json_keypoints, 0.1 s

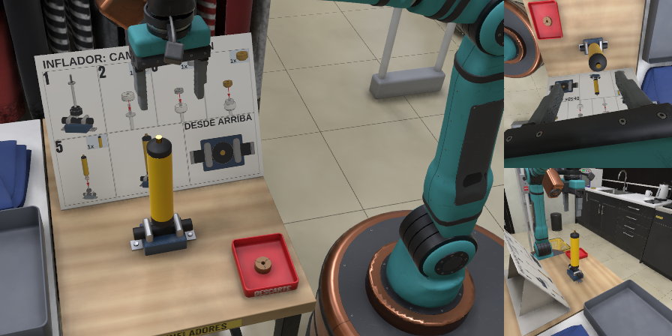R 647 131 1125, 0 0 -100, 93 36 0, 80. Camera 588 946 1742, -7 -73 -69, -100 3 6
{"arm": {"points": [647.0, 131.6, 1244.8, 600.1, 113.4, 1124.9, 693.6, 149.3, 1124.8]}}

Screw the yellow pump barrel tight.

{"arm": {"points": [604.0, 121.7, 1257.1, 566.9, 88.1, 1137.1, 640.7, 155.7, 1137.2]}}
